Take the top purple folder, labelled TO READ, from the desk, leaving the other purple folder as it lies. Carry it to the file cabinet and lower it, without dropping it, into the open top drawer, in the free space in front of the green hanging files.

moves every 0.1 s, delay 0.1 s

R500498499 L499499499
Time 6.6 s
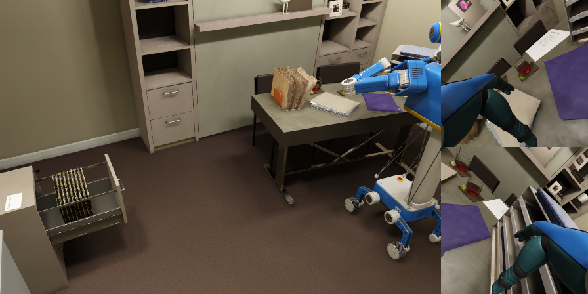C534 R873753866500600500467500594096t515488623i521606624m504606625e950712795 L768765837500600500533500405096t515512623i521394624m504394625e708737769

B495500502
B482500509
R500498496 B466499516
B455498520
L502494491 B455498521
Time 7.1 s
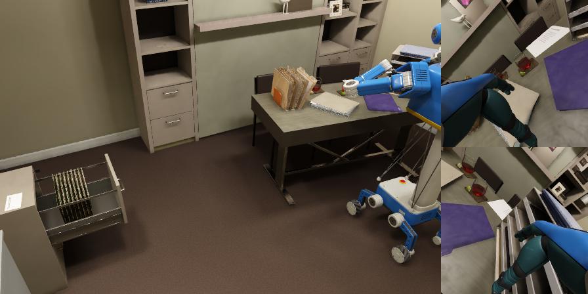C534 R872754857500600500463500593096t515488623i521606624m504606625e952712788 L768765824500600499536499407096t515512623i521394624m504394625e711737752

B462499518
B477500511
hold
hold
hold
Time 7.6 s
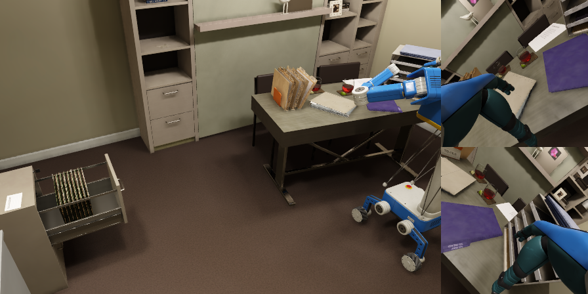C534 R871753847500600500460500592096t515488623i521606624m504606625e953712783 L768765810500600500540500408096t515512623i521394624m504394625e714737737

hold
hold
hold
hold
hold
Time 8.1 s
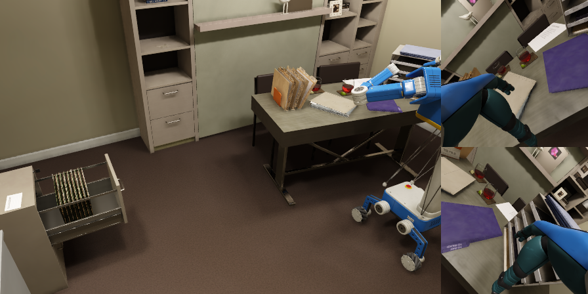C534 R871753847500600500460500592096t515488623i521606624m504606625e954712783 L768764810500600500540500408096t515512623i521394624m504394625e714737737

hold
hold
hold
R498499499
R495502502500501499500 L499499498500501500500
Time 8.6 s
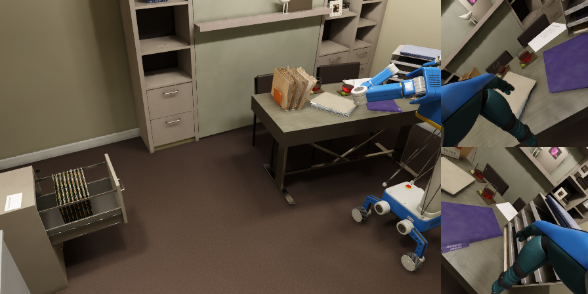C534 R871753847500600500460500592096t515488623i521606624m504606625e953712783 L768765810500600500540500408096t515512623i521394624m504394625e714737737

R487509510499503499500 L498498497498504499500
R478516517499505498500 L498497496497507498500
R469521522499506497500 L496496494495511497500
R465524524499507496500 L495495492494514496500
R463526525498507496500 L493495491494517495500
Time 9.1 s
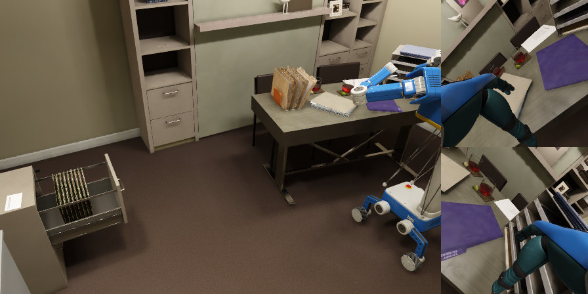C534 R860762856504600497468504595096t515488623i521606624m504606625e941724798 L767764808503600493526492404096t515512623i521394624m504394625e711735734

R463526524498507496500 L492495490496518494500
R464525524499507496500 L490494490497518494500
R465525524499507496500 L488493490499518494500
R465525525499507496500 L486493490501518494500
R465525525499507497500 L484494489502517494500
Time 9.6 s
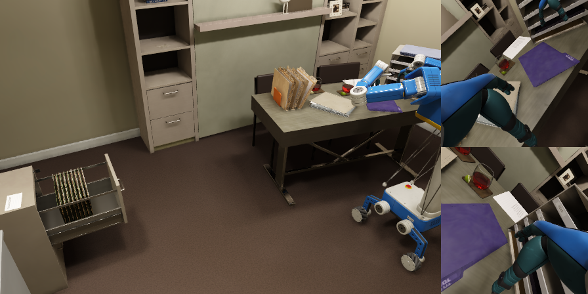C534 R844775868510599493479509597096t515488623i521606624m504606625e922735810 L763761804509599487497487401096t515512623i521394624m504394625e706732725

R465525525499508497500 L482494488504517494500
R466526526499508497500 L480494487506517494500
R466526526499507497500 L479494487508516494500
R468526526499507497500 L477494486510515494500
R474526524500506497500 L475495484511514495500
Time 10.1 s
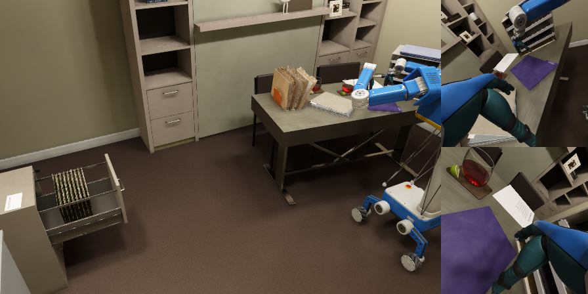C534 R827788881515598488493513599096t515488623i521606624m504606625e896741818 L754759799516598493468499405096t515512623i521394624m504394625e702730709

R483526522500504498500 L473495483513513496500
R493525519 L472495482515512498500
R501525518 L471495481516511499500
R505524516 L472496480516509500500
R506521514 L473496480516507500500
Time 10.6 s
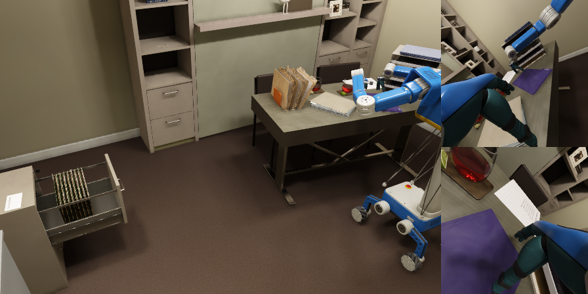C534 R821803893517598486498514599096t515488623i521606624m504606625e876742819 L738757790522596516449525418096t515512623i521394624m504394625e704730684

R504513509 L478497483514506501500
R503507504 L483498486511504501500
R501501501 L491498492506502501500
L497498497
R502499500500501500500 L500498499500501500500
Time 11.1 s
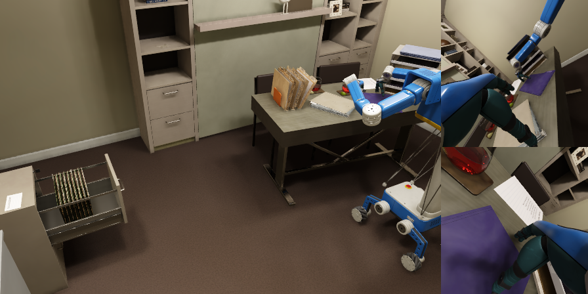C534 R821807895517598487498514599096t515488623i521606624m504606625e873743818 L730756785523593530444538426096t515512623i521394624m504394625e708736675

L501499500
hold
hold
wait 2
L502498499
R502497499 L503497499
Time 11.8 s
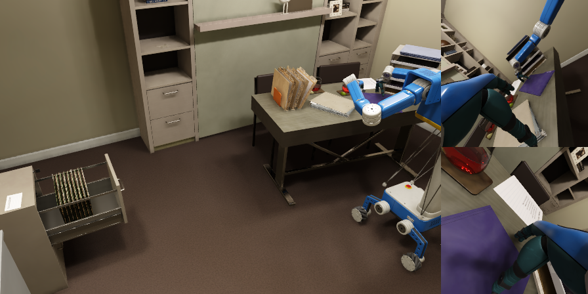C534 R822807895517598487498514599096t515488623i521606624m504606625e873743818 L730756785523593530444538427096t515512623i521394624m504394625e708736675

R503497499
hold
hold
hold
R500500499
R500501500
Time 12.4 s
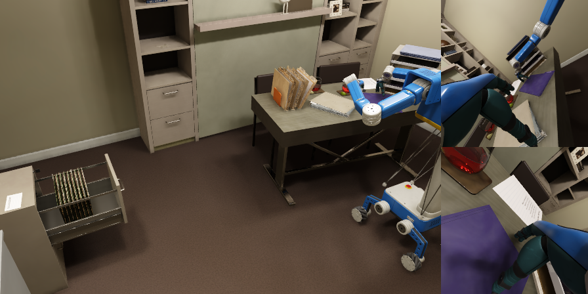C534 R822807895517598487499514599096t515488623i521606624m504606625e874743818 L730756785523593530444538427096t515512623i521394624m504394625e708736675

R500504500
R501506500
R501508500
R500508501
R500506500
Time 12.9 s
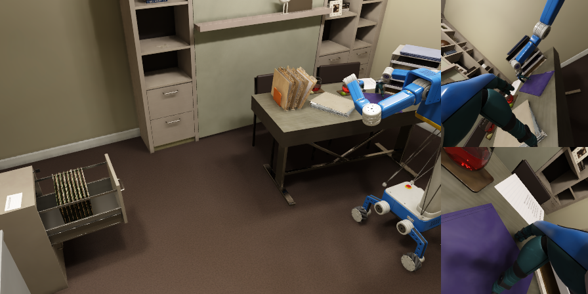C534 R822810896517598487499514599096t515488623i521606624m504606625e872743818 L730756785523593530444538427096t515512623i521394624m504394625e708736675

hold
R501503499
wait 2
Rm502502500
hold
R502502499
R502501499
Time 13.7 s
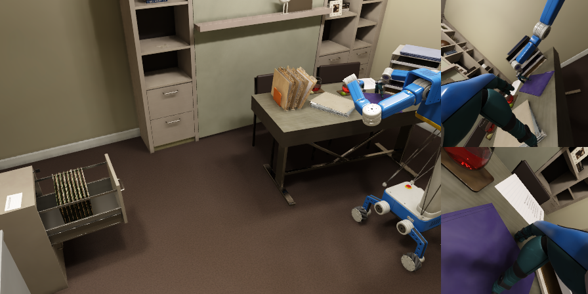C534 R821810896517598488499513599096t515488623i521606624m503605625e871743817 L730755785523593530444538427096t515512623i521394624m504394625e708736675

R502499498
R502496497m502503501
R502494497
R502494498m501500500
R502495498m499498500
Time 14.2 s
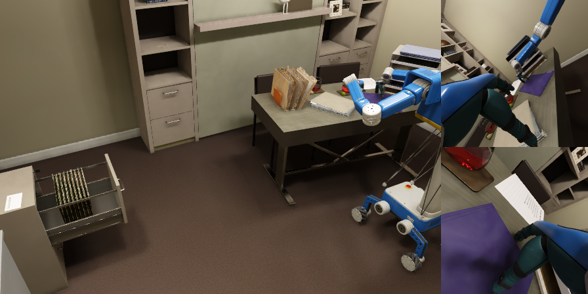C534 R822809895517598487499514599096t515488623i521606624m506608626e872743818 L730756785523593530444538426096t515512623i521394624m504394625e708736675

hold
Rm499499500
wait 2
R502498498
R502498496
R504499492
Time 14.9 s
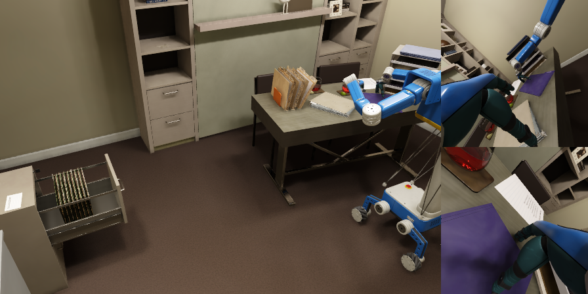C534 R822809894517598487499514599096t515488623i521606624m504606626e874744818 L730756785523593530444538427096t515512623i521394624m504394625e708736675

R506498489
R508498486e518503500
R507498485 L502498499
R508499485
R507499486
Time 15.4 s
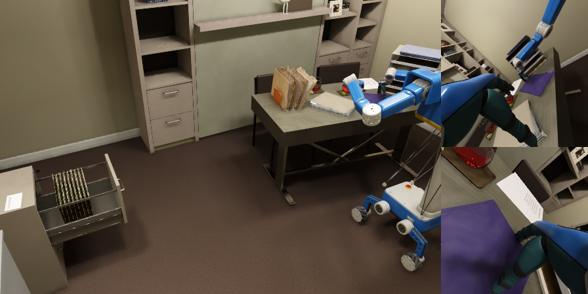C534 R824809889517598487498514599096t515488623i521606624m504606626e881745817 L730755785523593530444538427096t515512623i521394624m504394625e708736675

R505499491
hold
hold
R500499501
hold
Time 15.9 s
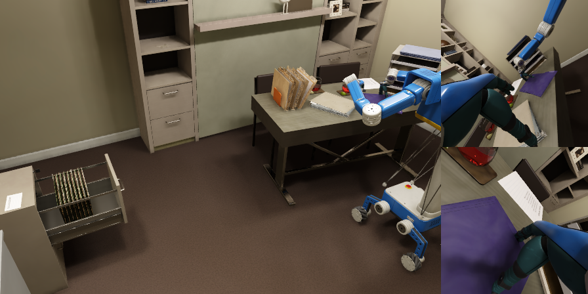C534 R826809886517598487499514599096t515488623i521606624m504606626e884747816 L730756785523593530444538426096t515512623i521394624m504394625e708736675

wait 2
R501498499
R502498496
R506498487
R510498479
R513498473
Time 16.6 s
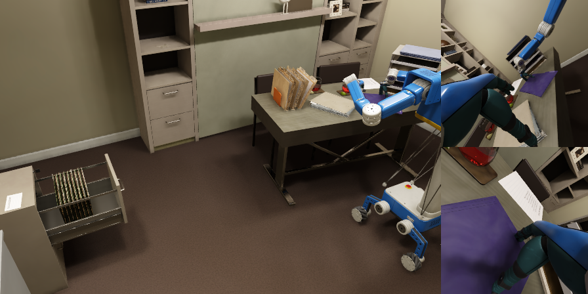C534 R827808883517598487498514599096t515488623i521606624m504606626e889748815 L730756785523593530444538427096t515512623i521394624m504394625e708736675

R515498470
R515499468
R514499468
R514499469
R515499469e523502491
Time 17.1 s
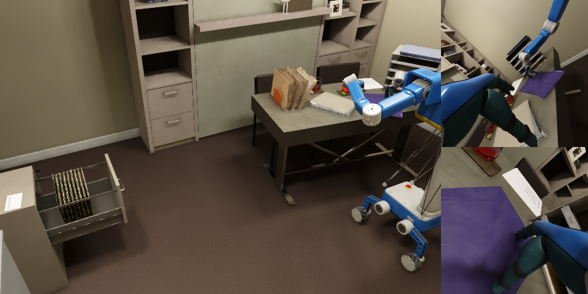C534 R832808870517598487498513599096t515488623i521606624m504606626e899751811 L730755785523593530444538427096t515512623i521394624m504394625e708736675

R514499469e522501491
R513499470
R510499478
R506499488
R503500495
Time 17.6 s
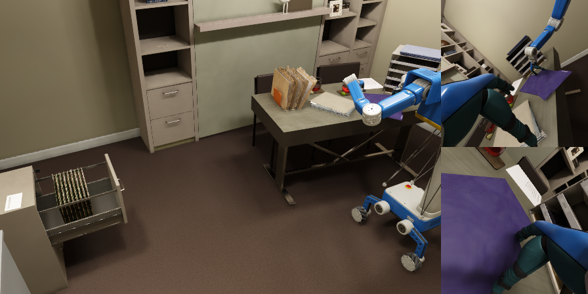C534 R839808855517598487498513599096t515488623i521606624m504606626e910753806 L730755785523593530444538427096t515512623i521394624m504394625e708736675

hold
hold
R501499499i500499501
hold
R501498500t500511501i500488501m500488499
R501496501501499501500i500488501
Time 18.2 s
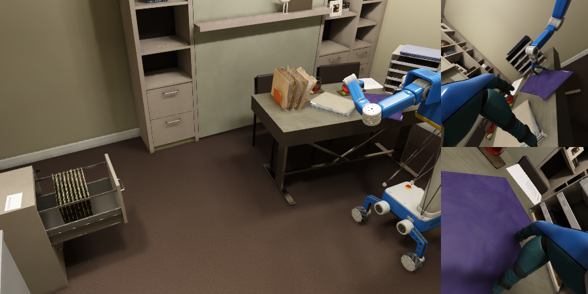C534 R839808854517598487499514599096t515488623i521605624m504606626e911753806 L730755785523593530444538427096t515512623i521394624m504394625e708736675

R501490501503497503500t500514501i500486501m500502500
R502480502506494505500t500512500i500488500
R503476499507490507500t500512500i500488500m500508500
R503481491507486508500t500511500i500490500
R503487484506483508500t500511500i500488500
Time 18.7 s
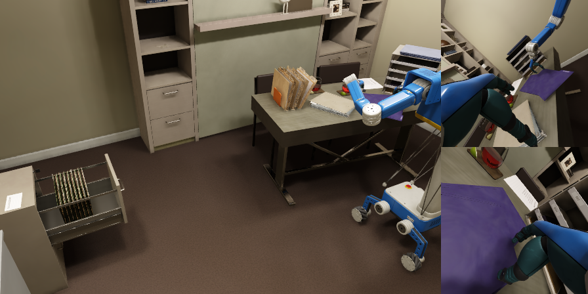C534 R839802855512599495490506599072t515508625i521585626m504605625e916750805 L730756785523593530444538427096t515512623i521394624m504394625e708736675

R503489481506482508500t500510500i500488500
R503490480506482508500t500509500i500489500
R503491479506482509500t500508500i500494500e531484484
R503493479506482509500t500500499i500497499m500497500
R503495479505483509500t501508498i500492498m500491501
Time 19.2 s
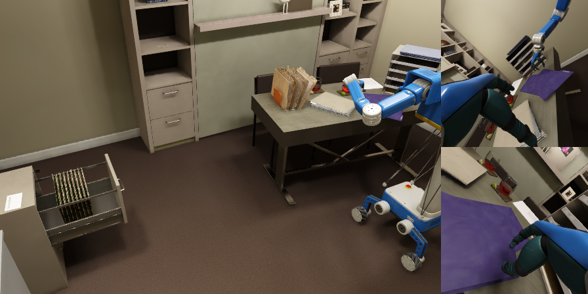C534 R840796846496600508458491590049t515523625i521568626m504606625e935743796 L730755785523593530444538427096t515512623i521394624m504394625e708736675

R503497478506483509500t500502500i500499500m500490500
R503498478506483510500t500500501i500502501m500488500
R504499478506483510500t499500501m500489500
R504499478506483510500m500488500
R503500477506484511500m500488500
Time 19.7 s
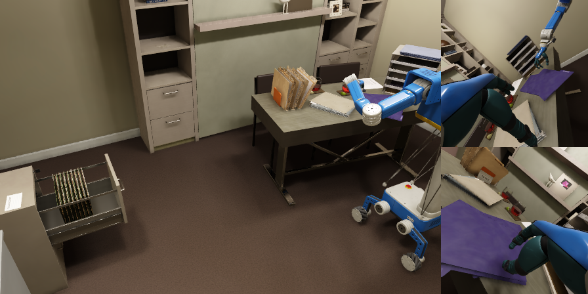C534 R840795836476596515436473572038t515525625i521567626m504589625e946736786 L730755785523593530444538427096t515512623i521394624m504394625e708736675

R503501476506486513500m500488500
R504502476506487515500m500488500
R504503474506488516500m500488500
R504504474507489516500t501510497i500493498m500499499
R504505473507491517500t501500500i500500499m500496500
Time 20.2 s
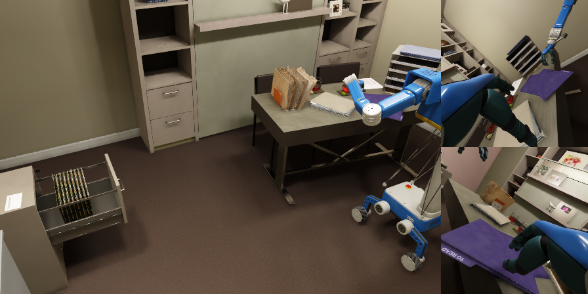C534 R841796825454587516430453553028t515526625i521567626m504572626e952739773 L730755785523593530444538427096t515512623i521394624m504394625e708736675

R505506473507494518500t500498500i500502500
R505507471507496519500
R505508471507498519500
R505508473507499519500
R505510477508500519500
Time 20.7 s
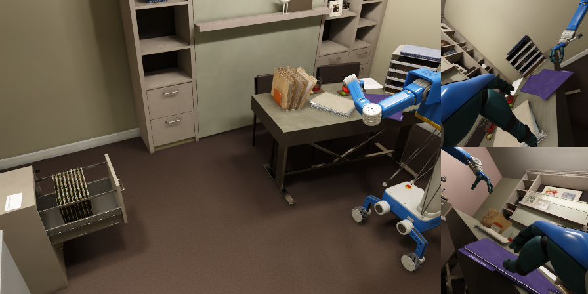C534 R842799811428567520444427539025t515527624i521567625m504568626e951753749 L730755785523593530444538427096t515512623i521394624m504394625e708736675

R504511484510502517500
R503514490511504516500
R503515494511505516500
R502516496512506515500
R501516498513506515500
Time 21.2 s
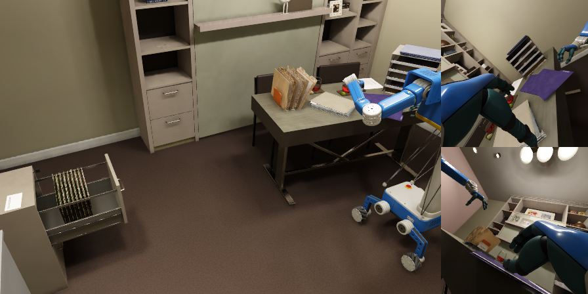C534 R843805804413538533470408527026t515527624i521567625m504568626e938768732 L730755785523593530444538427096t515512623i521394624m504394625e708736675

R499515500513506514500
R497515500513507513500
R493513503513507511500
R488510506511506509500
R481506510507504506500
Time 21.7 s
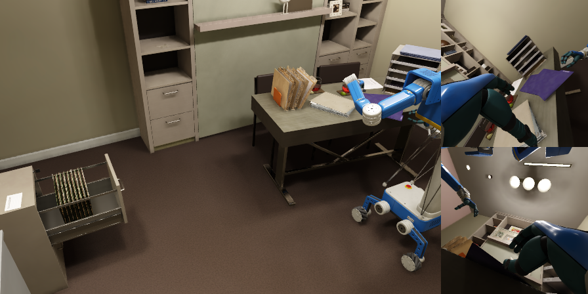C534 R842812805413505549496400504026t515527624i521567625m504568626e916782734 L730755785523593530444538427096t515512623i521394624m504394625e708736675

R474503514
R471500517501500501500
R472499517
R477499514
R482498511500500499500
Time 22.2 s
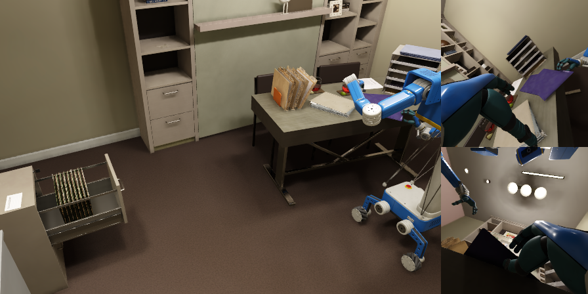C534 R828813813414499551501400500026t515527624i521567625m504568626e905786742 L730756785523593530444538426096t515512623i521394624m504394625e708736675

R487498508
R493499504
R497499502
hold
hold
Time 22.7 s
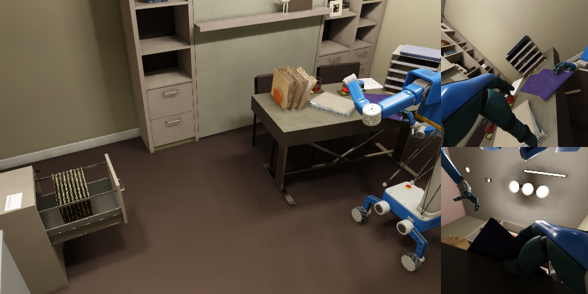C534 R823813816414500551500400500026t515527624i521567625m504568626e903787744 L730755785523593530444538427096t515512623i521394624m504394625e708736675

hold
Rt500504500i500496500m500495499
hold
Ri500496500m500495500
Rt500503500i500496500m500496500
Rt500503500i500496500m500496500
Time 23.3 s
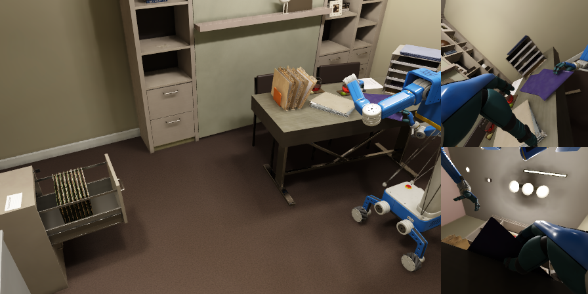C534 R823813816414500551500400500017t515531624i521563625m504562625e903787744 L730756785523593530444538427096t515512623i521394624m504394625e708736675

Rt500503500i500496500m500495500
Rt500503500i500495500m500496500
Rt500503500i500495500m500496500
Rt500503500i500495500m500495500
Rt500503500i500495500
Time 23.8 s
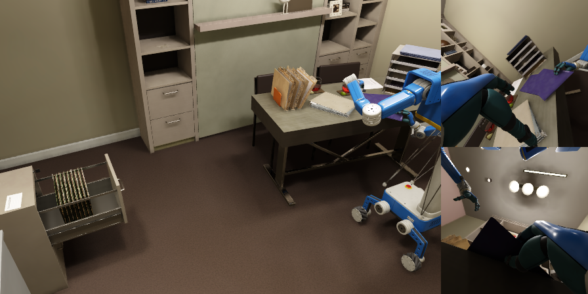C534 R823813816414500551500400500006t516535624i521556625m504556625e903787744 L730755785523593530444538427096t515512623i521394624m504394625e708736675

Rt500504500i500495500m500496500
Rt500504499i500497499m500498499
Rt501515494i499491495m500495497
Rt502524489i499485492m500492495
Rt503526488i499484492m500491495
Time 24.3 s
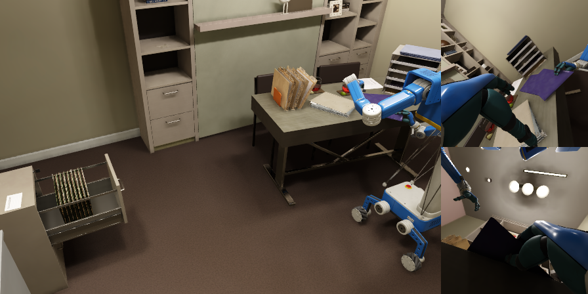C534 R823813816414500551500400500000t515538624i521553625m504553625e903787744 L730756785523593530444538427096t515512623i521394624m504394625e708736675

Ri497483492
hold
Ri493486493
Rt502527488
hold
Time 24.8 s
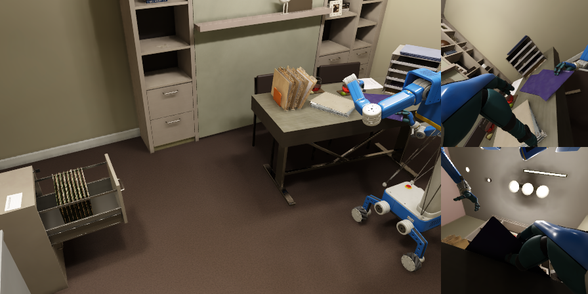C534 R823813816414500551500400500000t515538623i519552625m503553625e903787744 L730755785523593530444538427096t515512623i521394624m504394625e708736675

hold
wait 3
R501498500
R501497500
R501492499
R501485499
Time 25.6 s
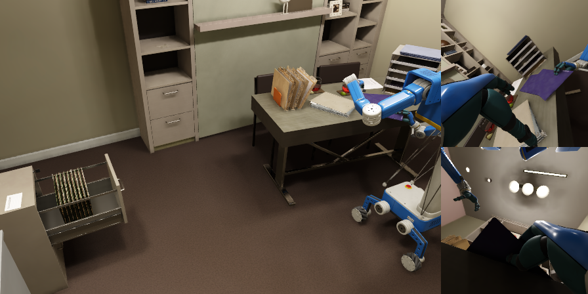C534 R823813816414500551500400500000t514538623i517552624m503553625e903787744 L730756785523593530444538427096t515512623i521394624m504394625e708736675

R502475499
R502466500
R501459499
R501453499
R501452499t503525489i503482492
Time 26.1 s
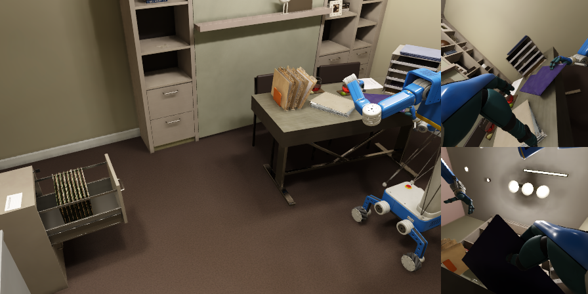C534 R823795816414501551499400500000t515539623i517554625m503552624e911784738 L730755785523593530444538427096t515512623i521394624m504394625e708736675

R502454500
R501464499t502524489i503480491e507496492
R501478499
R501490499
R501496500
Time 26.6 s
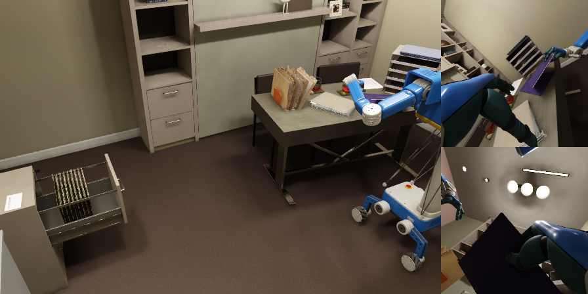C534 R823781816414501551499400500000t516540623i518555626m503551624e916782734 L730755785523593530444538427096t515512623i521394624m504394625e708736675

hold
hold
R501496500t500523490i501479490
R501491499
R502478499
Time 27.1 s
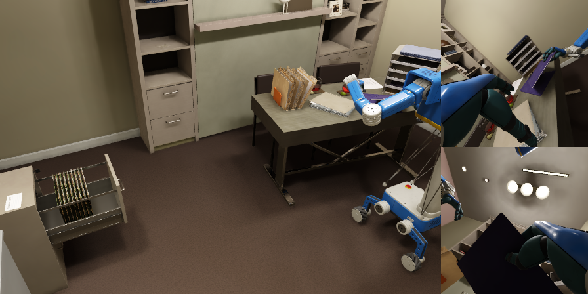C534 R823779816414500551500400500000t516540623i520555626m503552624e916782734 L730756785523593530444538427096t515512623i521394624m504394625e708736675

R502465499
R501458499
R501459499
R501469499
R502483500
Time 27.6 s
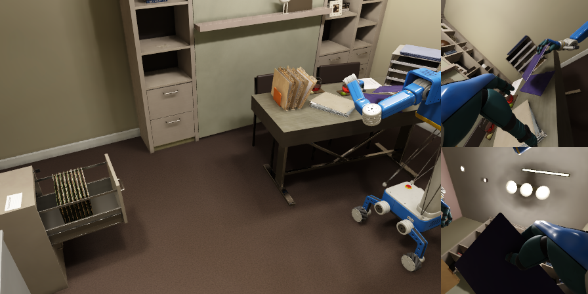C534 R823762816414500551499400500000t516539623i520554626m503552625e920780734 L730755785523593530444538427096t515512623i521394624m504394625e708736675

R502494500
hold
R501498499t499523489m501493496
hold
hold
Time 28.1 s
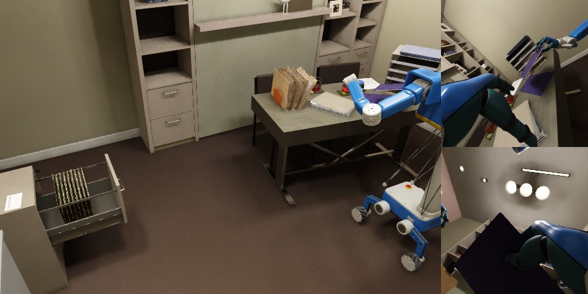C534 R823761816414500551500400500000t516540623i520554626m503552625e920780734 L730755785523593530444538427096t515512623i521394624m504394625e708736675

B500501502
B501504508
B503509517
B505515527
B506520536
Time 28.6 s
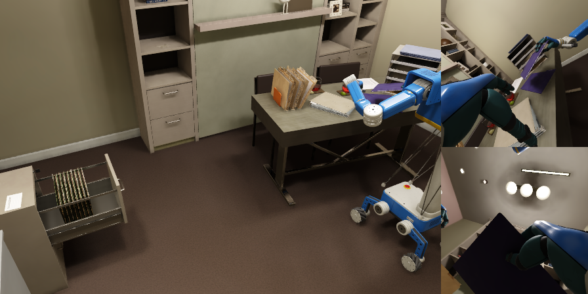C534 R815761815412500547500400500000t515540623i520554626m503552625e915780738 L724755780521593531447537424096t515512623i521394624m504394625e706736668

B507524545
B508528552
B509532559
B509535566
B510537571
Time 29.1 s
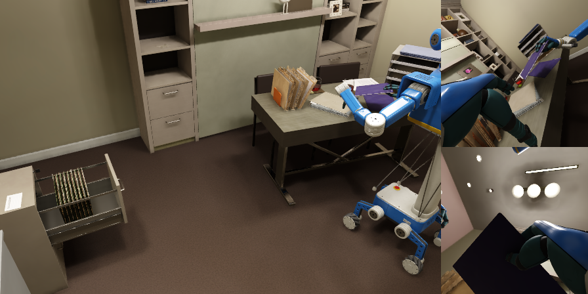C534 R781761806405500531500400500000t515540623i520554626m503552625e897780747 L697755755516593534462537416096t515512623i521394624m504394625e701736646

Rt498522490m501492496 B510540575
B511542578
B511543579
B511543580
B511544581
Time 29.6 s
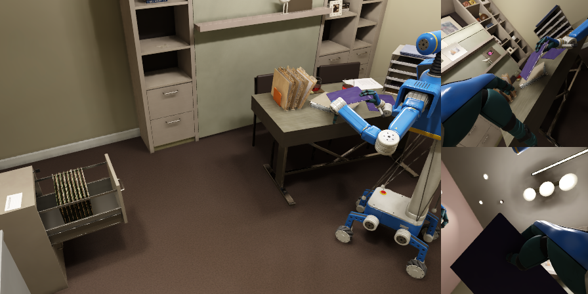C534 R727761776400500499500400500000t515540623i520554626m503553625e852780757 L663756701504593537490538408096t515512623i521394624m504394625e703736596

B511543580
B510542578
B510539573
B509536569
B509534564
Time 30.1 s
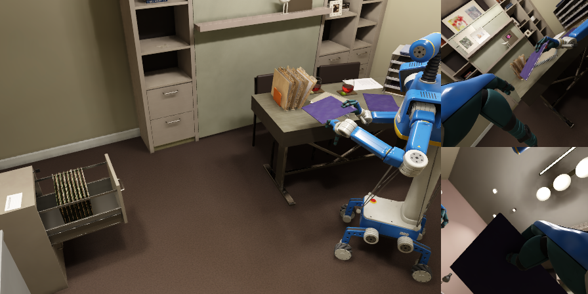C534 R692761740404500473500400500000t515540623i520554626m503553625e822780755 L650756651494593537515538409096t515512623i521394624m504394625e714736563

B508530557
B508526550
B507522542
B505518534
B504514525
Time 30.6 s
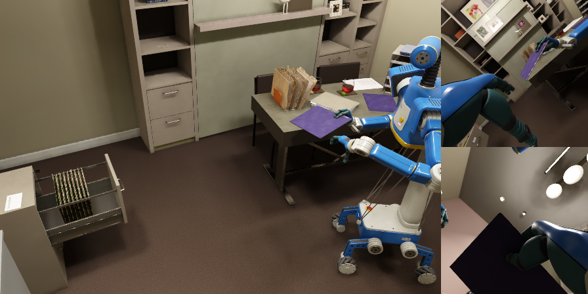C534 R672761706411500454500400500000t515540623i520554626m503553625e793780746 L649756610487593536533538414096t515512623i521394624m504394625e731736534

B503508515
B501503506
B502501501
B505500500
B509501500
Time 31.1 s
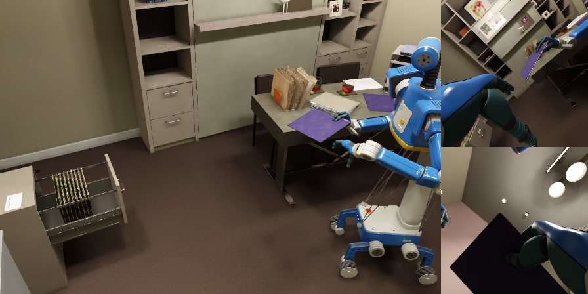C534 R669761702413500452500400500000t515540623i520554626m503553625e788780744 L649755605486593535535538414096t515512623i521394624m504394625e733736531

B513502500
B517502500
B521502500
B525503501
B529503501
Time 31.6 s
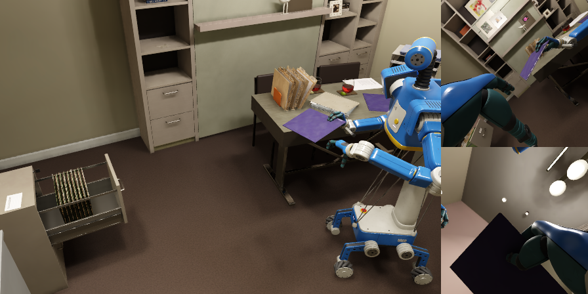C534 R661761701413500451500400500000t515540623i520554626m503553625e781780744 L641755605486593535535538414096t515512623i521394624m504394625e726736531

B532503501
B536504501
B539505501
B542505501
B544505501
